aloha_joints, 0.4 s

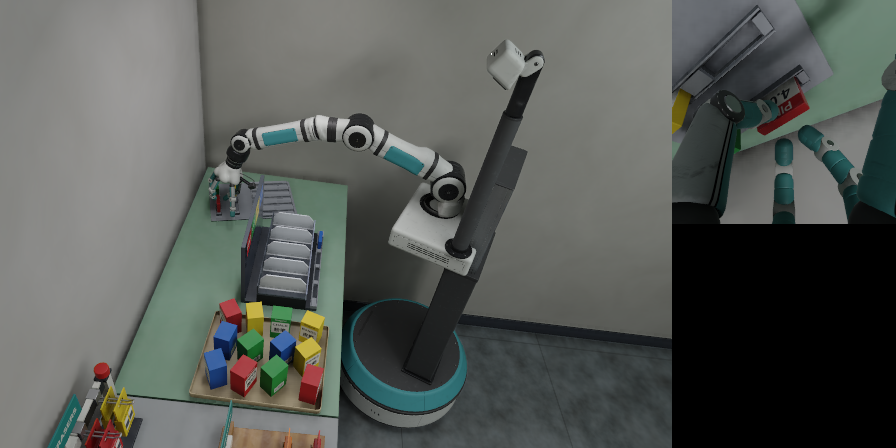R joints -18 63 49 9 50 -26, 812 281 70, 26 21 -94, 73 60 34, 28, tips 0 -22 146, 113 -37 129, 13 18 146, -13 18 147, -112 -36 130. Torso joints 683. Base. Camera -79 1442 1228, 26 -71 -65, -89 -44 13
[-0.318, 1.097, 0.861, 0.161, 0.865, -0.451, 0.18, 0.000, -0.022, 0.146, 0.113, -0.037, 0.129, 0.013, 0.018, 0.146, -0.013, 0.018, 0.147, -0.112, -0.036, 0.130, 0.683, 0.000, 0.000, 0.000]

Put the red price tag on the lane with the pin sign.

[-0.318, 1.134, 0.844, 0.166, 0.839, -0.467, 0.12, 0.000, -0.017, 0.146, 0.112, -0.037, 0.130, 0.011, 0.015, 0.147, -0.010, 0.014, 0.147, -0.113, -0.036, 0.130, 0.683, 0.000, 0.000, 0.000]
